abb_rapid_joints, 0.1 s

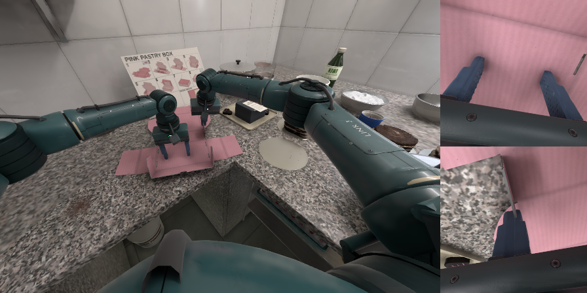R joints 92 14 -95 54 86 -71 42, 665 -96 53, 32 8 -94, 1 100 9, 0. L joints 90 12 -96 69 92 -85 55, 536 33 14, 0 0 -100, 4 100 0, 72. Torso joints 355. Base. Head -15 42. Camera 109 -22 410, 72 -19 -67, -26 -97 0
T_ROB_R: MoveAbsJ [92.0,14.4,-94.6,53.9,85.5,-70.6,42.2], vmax, fine, tool0;
T_ROB_R: g_MoveTo 0.0;
T_ROB_L: MoveAbsJ [90.1,11.8,-95.8,68.9,92.3,-84.6,54.5], vmax, fine, tool0;
T_ROB_L: g_MoveTo 72.0;
Set_torso [355.4];
Set_base [0.0,0.0,0.0];
Set_head [-15.1,42.0];

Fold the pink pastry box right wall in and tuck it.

T_ROB_R: MoveAbsJ [93.6,18.2,-95.5,62.9,83.9,-70.1,47.9], vmax, fine, tool0;
T_ROB_L: MoveAbsJ [89.4,11.9,-95.9,68.8,92.2,-84.0,54.3], vmax, fine, tool0;
Set_base [0.0,0.1,0.0];
Set_head [-15.2,42.0];
